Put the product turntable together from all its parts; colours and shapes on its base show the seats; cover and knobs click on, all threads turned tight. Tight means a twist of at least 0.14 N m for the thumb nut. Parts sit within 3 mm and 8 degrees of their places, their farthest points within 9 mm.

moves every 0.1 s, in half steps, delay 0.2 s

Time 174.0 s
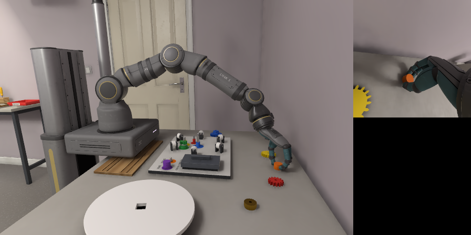C512 R574572408500600500543500410019t513522605i520554606m505554606e497488458

Rt501518495i499493498m500495497
R498498499t501516495i499493498
R494484500500502500500i499491498m499492497
R482466502500508500500
R446434507500522500500
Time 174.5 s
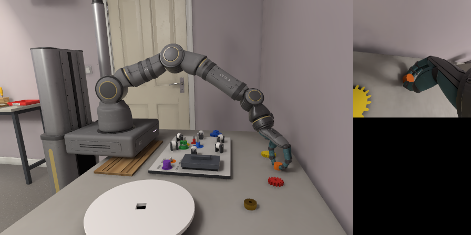C512 R574571408500600500543500410017t513525604i520554605m505555605e496487458

R405412515500540500500m500492497
R368420523500554500500
R348448525500564502500
R339476525500566502500
R337490526500568502500e438446534
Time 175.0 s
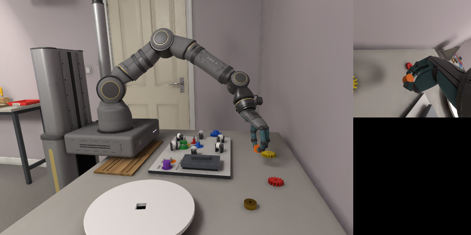C512 R552556412501600500513500401016t512525604i521553606m505554605e485470469

R337498526500568502500
R337500526501570504500t503515495
R337506526501568504500
R339510525501568504500
R357520523500560502500
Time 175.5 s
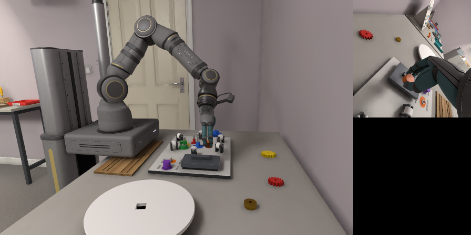C512 R515555418501600500460501409016t513525604i521553606m505554605e470458474

R383528519500550502500
R426532510500532502500
R462530505
R488522501
R498512499
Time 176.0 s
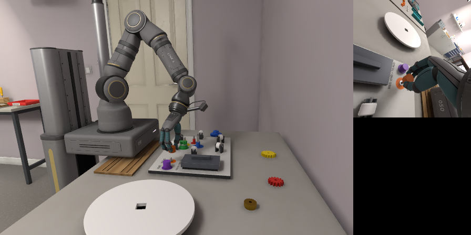C512 R491561422501600500431501427016t513525604i521553606m505554605e465456474

R501504498500500502500
hold
hold
hold
hold
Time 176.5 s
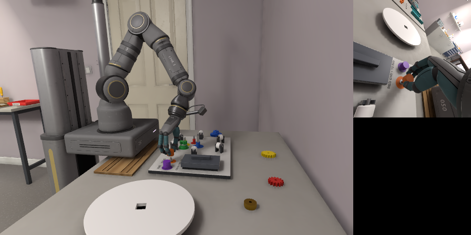C512 R491563422500600501431500427016t513525604i521553606m505554605e467457475

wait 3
R502500500498500499500
R502502500495502497500
R500504500
R500508500
R500510500
R500510498
R500510498
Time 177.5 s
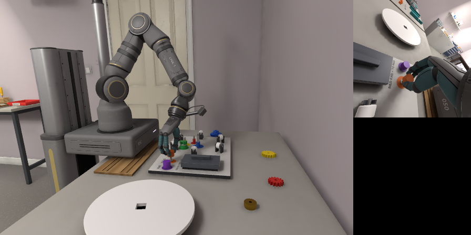C512 R491564422501600498431500428016t513525604i521553606m505554605e468457476

R500512498
R502510500
hold
hold
hold
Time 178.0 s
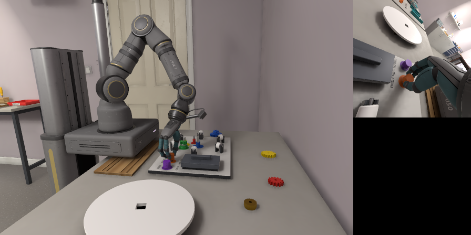C512 R491567422501600498431500428016t513525604i521553606m505554605e470459477

Rt501507498i499495498m500496499
Rt499500500i500499500m500499500
R501498498t500499500i500501500m500501500
R502496500t500499500i500502500m500502500
R502492500t501499500i500503500m500502500
R500486500t501498500i500503500m500503500
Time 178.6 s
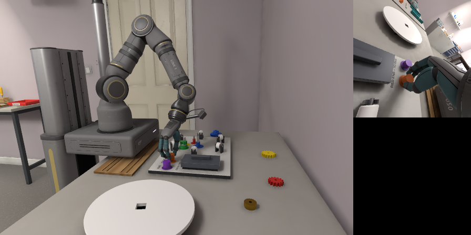C512 R491566422501600498431500428020t512523604i521554606m505556605e470459477

R500482498502500501500t500497500i500503500m500504500
R500482498i500504500m500502500
R500486498502500501500m500501500
Ri499502500
hold
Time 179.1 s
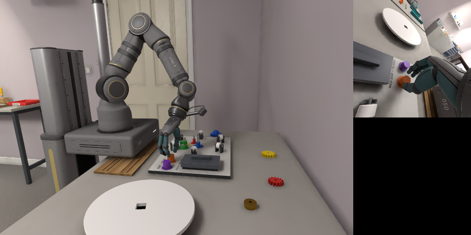C512 R491563422501600499431500428027t513520604i521559606m505560605e467457475

Rt500502501i499495500m500497500
Rt500504501i500494500m500495500
Ri500494500m500495500
Rt500506500i500493500m500495500
Rt500506500i500493500m500495500
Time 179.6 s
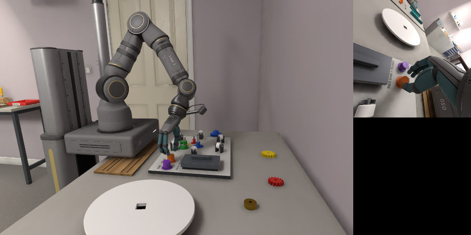C512 R491563422500600500431500428022t513522605i520556606m505556605e467456475

Rt500506500i500493500m500495500
Rt500506500m500495500
Rt500504499i500497499m500498499
Rt501509497i499496498m500496498
R501504498t500501500i500500499m500498500
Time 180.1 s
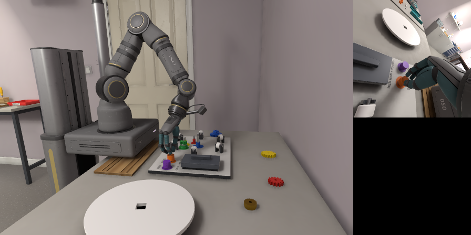C512 R491563422500600500431500428006t513530605i520547606m505549605e467456475

R501510498
R501512498t499497501
R500512500i500501501
R500512500
R500516500
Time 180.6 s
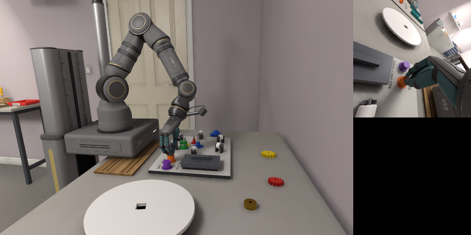C512 R491564422500600500431500428002t513532605i520547605m505547605e468457476

R500520500
R500522500
Rm501501500
Ri501501500
hold
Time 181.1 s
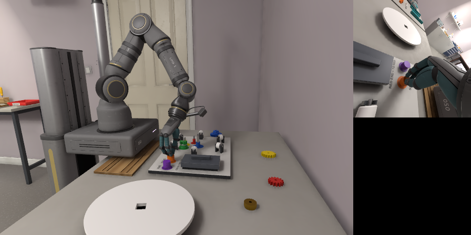C512 R491564422501600499431500428002t513532604i520546605m506547605e469458476

Ri501502500m500501501
R502522500
R502520500t499496501i500505501m500505501
R502510500t499494501i500507501m500507501
R502494500t499492501i500507501
R504478499500498502500t499491501i500507501m499507501
R516464500500494502500i500506501m499505501
R553458505500480500500t500493500i500506500m500506500
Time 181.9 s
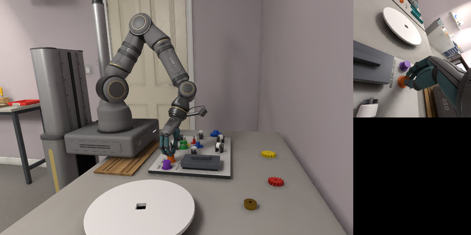C512 R491563422500600500431500428014t512526605i520553606m506553605e467457475

R596462511500462500500t501490500i500510500m500509500
R632474517500448500500t501486500i500513500m500513500
R653488518500440500500t501483500i500516500m500516500
R660498520500438500500t500485500i500514500m500514500
R661502520500436498500
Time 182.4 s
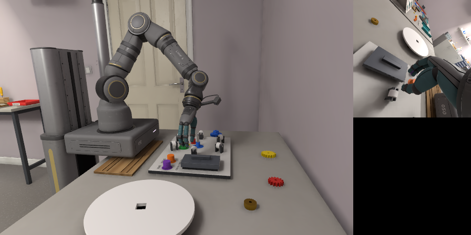C512 R513556425500600500456500410044t513512605i520568606m505568606e469458477

R661508520500436498500
R663516519500436498500
R663530517501436498500
R661540518501436498500
R648544517501440498500
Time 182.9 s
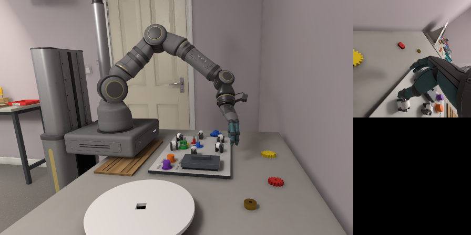C512 R551558430499600500505500400063t513501605i520577606m505577606e484471477

R629540515500448498500
R589530509500464498500
R549518504501480498500
R518506500501492498500
hold
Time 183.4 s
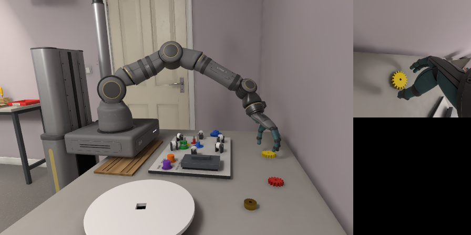C512 R577567433499600500539500408063t513501605i520577606m505577606e495485471

hold
hold
R498512500t500501500m500498500
R496524501500498498500i500501500m500499500
R496532501t500505500i500499500m500497499
R498526500t500503500i500497500m500496500
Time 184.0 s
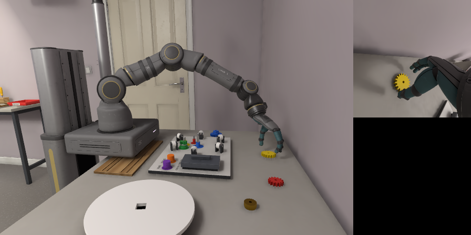C512 R577569433500600500541500409062t513502605i520577606m505576606e495487471

R500522498t500503500m500495500
R500514498t500503499m500495500
R500508498t500503500i500497500m500495500
Rt500503500m500495500
Rt500505500m500495500
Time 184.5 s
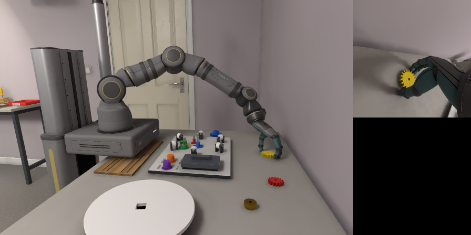C512 R577573433501600500541499409052t513507604i520574606m505570605e496489472

Rt500504500i500497500m500495500
Rt500504500m500495500
Rt500499500i500497500m501500500
Ri500497500
Ri500496500
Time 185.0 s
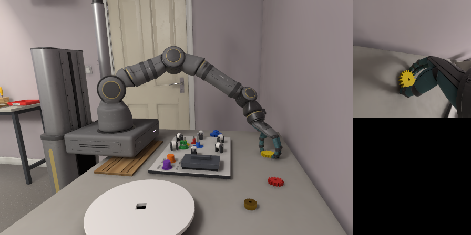C512 R577573433501600500541499409046t513509605i520570606m505566606e496489472

Ri500496500
R500500498i500495500
R496488499500504500500i500494500m499500500
R488472503500508500500i500494500
R462440514500528500500t500503500i500498499m500499500
R430414526502548500500t500509499i500497499m500496499
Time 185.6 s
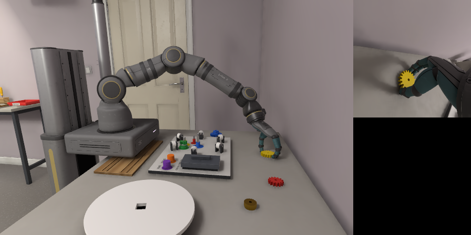C512 R577572433501600500540499408045t513507605i520564606m506566605e496488472

R398402538502570500500t501515499i499495499m500493499
R377410545502584501500t501515499i499493499
R368440549500594502500t501515498i499492498m500492498
R366470550500596502500m500491498
R366490550500596502500i499492499
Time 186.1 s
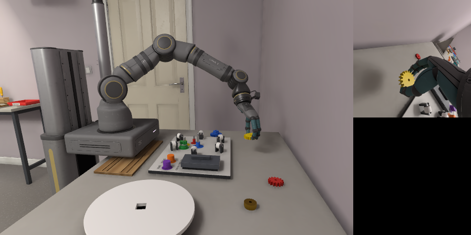C512 R557554441502600500494501400041t513511605i520563605m505565605e484473481

R366496550500596502500
R366500550501596504500
R366502550501596504500
R369508547502592501500
R379516544502586501500
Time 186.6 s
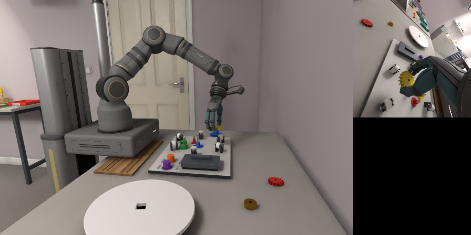C512 R526552453502600500427501432040t513510604i520562605m505564605e475465485

R407526533500566502500
R441534521501544504500
R471534509500522502500
R490530502
R498520500
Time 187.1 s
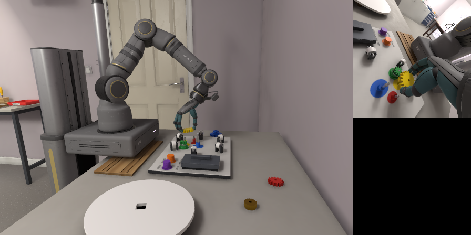C512 R505557461501600499402501479040t513510604i520562605m505564605e470462484

R500512498
hold
hold
hold
R500500498502498501500
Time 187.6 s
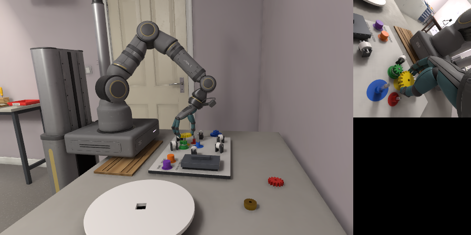C512 R504561461501600500402501481040t513510604i520562605m505564605e472463485

R497502497503494503500
R497504495503492505500
R497506497
R500510498
R500512498
R501512498
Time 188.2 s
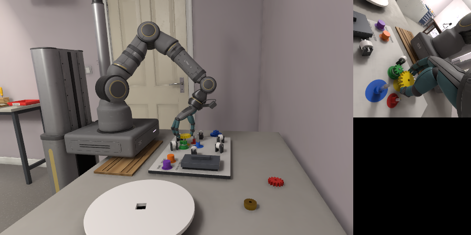C512 R503562461498600501403499477040t513510604i520562605m505564605e473464485

R501510498
R500510498
R500512498
hold
hold
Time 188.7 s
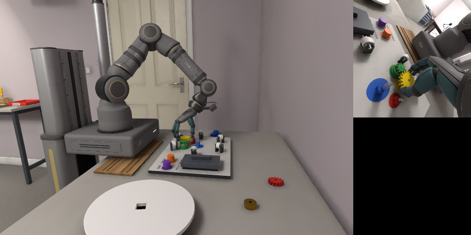C512 R503565461498600501403499477040t513510604i520561605m505564605e474465485

R500502500
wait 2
R501500498t500508499i500497499m500496499
R501498498t499500500i499500500m500499500
Rt500499500i500501500m500501500
Rt500499500i500502500m500502500
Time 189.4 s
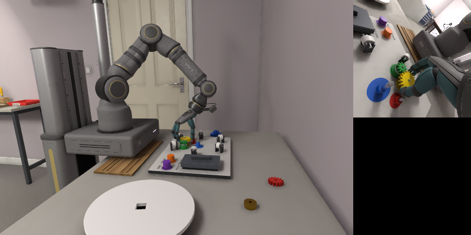C512 R503565461498600501403499477042t512509604i520562605m505565605e475465486

Rt500498500i500502500m500502500
R500498500t500498500i500503500m500503500
R500486500t500494500i500511500m500507500
R500470498t500496500i500509500
R500442498t500499500
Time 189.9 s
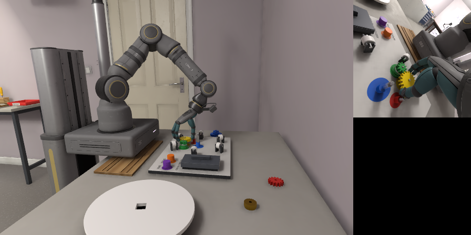C512 R503564461498600501403499477049t512506604i520567606m505569605e474465485

R500416498t500502500
R500396498
R499390496500500500500
R501390498
R501396498
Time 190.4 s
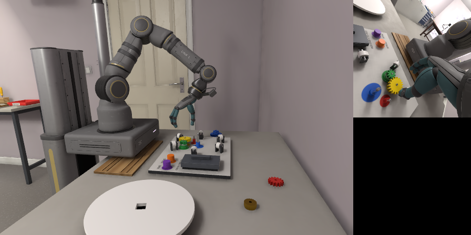C512 R503545461499600501403499477055t512505604i520573605m505573605e464456480

R501420498
R499446496
R500474498
hold
hold
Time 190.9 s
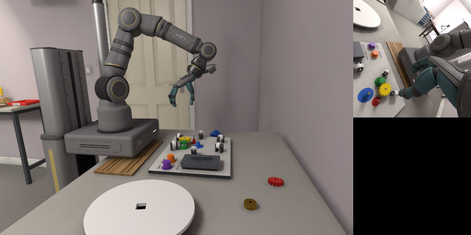C512 R503529461499600501403499477055t512505604i520573605m505573605e457452474

hold
R501500498
R507502496504496499500
R515508492509490496500
R524516488517480492500
R533522482521472486500e509500485
R543528475527462483500e514500482
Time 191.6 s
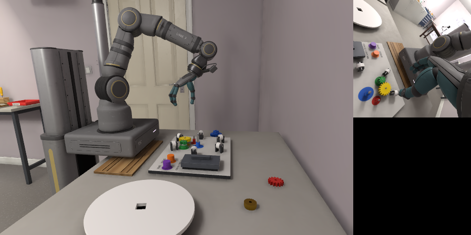C512 R505530460500600505404501473055t512505604i520573605m505573605e458452474

R552532469530454480500e516502480
R559534465534444477500e519504479
R566534457533436473500e518506475
R568532450530428470500e518504471
R570530441527422467500e518504465
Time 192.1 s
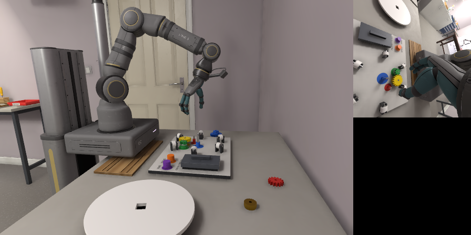C512 R516537455508595529420524444055t512505604i520573605m505573605e462453470

R570528433520416464500e517504461
R566524426514410464500e514506457
R562518419505408464500e512506456
R556512412497408464500e507506453
R553508405487412464500e504506451
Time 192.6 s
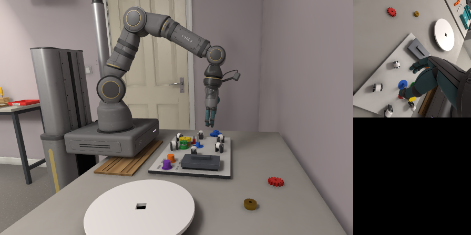C512 R532543441504586550479550416055t512505604i520573605m505573605e467455461

R543504401479416466500e500506451
R537500398472420470500e497506453
R530494398467426473500e495504456
R525492401463436476500e492504459
R518488407464444480500
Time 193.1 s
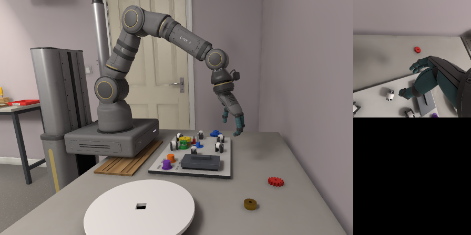C512 R543545419495593538549535420055t512505604i520573605m505573605e467456450

R512488417465454484500
R507486428466462488500
R504488441471472491500
R502490456478480493500
R501494473486488495500
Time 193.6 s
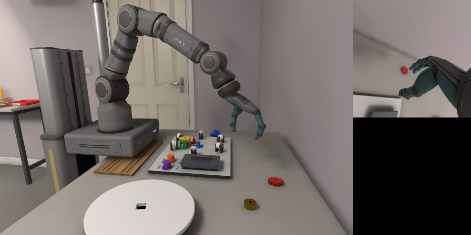C512 R546542398498600508581507441055t512505604i520573605m505573605e465457443

R501496487
R501498496
hold
hold
hold
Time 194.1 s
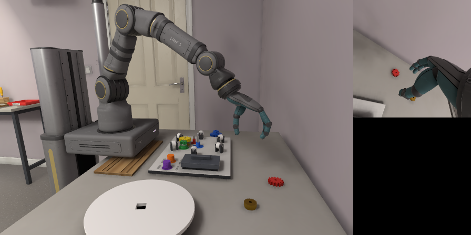C512 R546541393500600500585500447055t512505604i520573605m505573605e464457441

R504492499500498500500t500503500m500499500
R507490496500496500500t501508500i500497500m500497500
R520514491500488500500t500501500i500499500m500499500
R535550485500480502500t500499500
R552580479500474502500
R562594474500470500500
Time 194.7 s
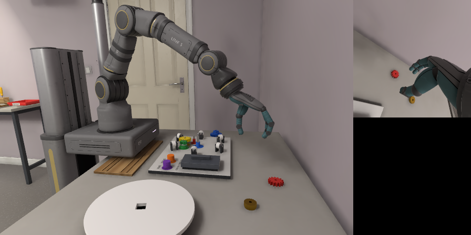C512 R550544392500600500588500453051t513508604i520572605m505572605e466460437

R558598475500470498500
R549592480500474498500
R533572486500482498500
R519546493500490498500
R507522496
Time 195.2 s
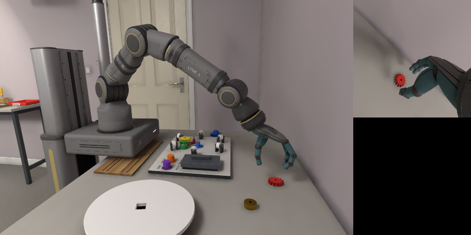C512 R562565387499600500596501472052t512507604i520572605m505572605e476479422

R502508500500498500500
hold
hold
hold
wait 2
R500498500
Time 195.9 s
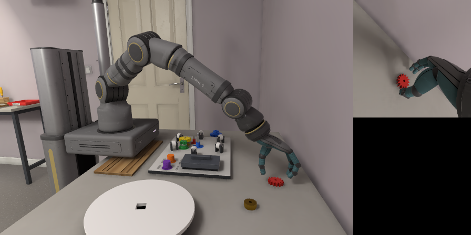C512 R563568386499600500597501474052t512507604i520572605m505572605e476481421

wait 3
R500510500t500502500m500499500
R502520500500500498500t500506500i500498500m500497500
R502526500t500503500i500496500m500496500
R500524500t500504500i500498500m500498500
R500518500t500501500i500499500m500498500
R500514500t500504500i500495500m500495500
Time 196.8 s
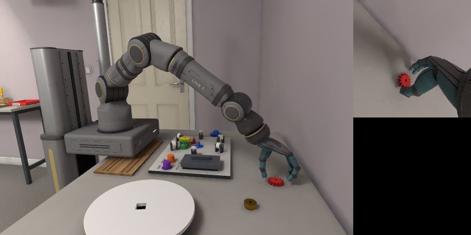C512 R563571386500600500597500474046t513511604i520570605m505569605e477483420

Rt500504500
Rt500504500i500495500m500495500
Rt500504500i500495500m500495500
Rt500504500i500495500m500495500
Rt500504500i500495500m500495500
